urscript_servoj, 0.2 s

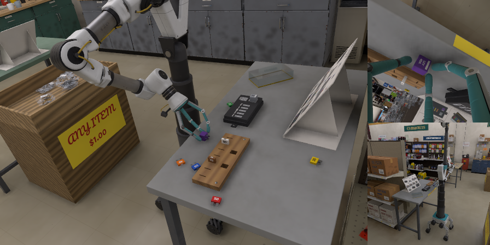R joints -28 79 -50 130 -41 -52 20, 316 -313 901, 68 0 -73, 0 100 0, 35, tips 0 -45 199, 12 7 199, -12 7 200. Torso joints 531. Base. Camera 884 -1143 1636, -52 65 -55, 83 54 -15
servoj([-0.4837, 1.3720, -0.8804, 2.2646, -0.7162, -0.9118, 0.3406])
rq_move(204)
set_thumb([0.000, -0.045, 0.199])
set_index([0.012, 0.007, 0.199])
set_middle([-0.012, 0.007, 0.200])
set_torso([0.531])
set_base([0.000, 0.000, 0.0000])

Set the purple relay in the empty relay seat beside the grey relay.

rq_move(229)
set_thumb([0.000, -0.029, 0.199])
set_index([0.006, 0.003, 0.199])
set_middle([-0.006, 0.003, 0.200])
set_base([0.000, 0.000, 0.0001])
